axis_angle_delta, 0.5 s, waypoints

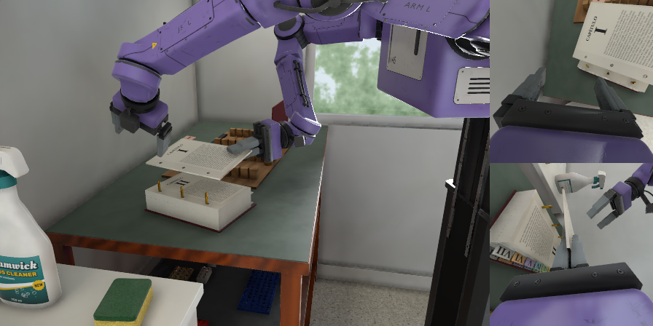R 495 -36 143, 85 50 -15, 9 15 98, 8. L 688 52 208, 21 -62 -76, -87 24 -44, 94. Base. Camera 464 862 436, 1 -94 -34, -100 0 -1

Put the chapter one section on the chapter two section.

right position: 0.7 1.0 -6.4; rotation: 0.86 -0.50 0.02 1.2; gripper: 0.0
left position: 0.0 0.0 0.0
base: 0.0 0.0 0.0
